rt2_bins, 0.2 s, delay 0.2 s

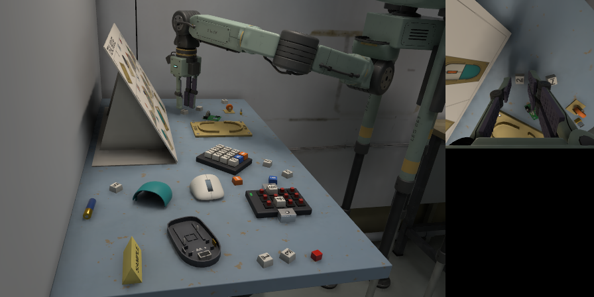R 787 -89 38, 1 -1 -100, -77 -64 0, 30. Base. Camera 843 1054 396, -15 -90 -41, -99 13 7

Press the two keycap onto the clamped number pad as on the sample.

0 128 128 128 128 129 128 190 128 128 128
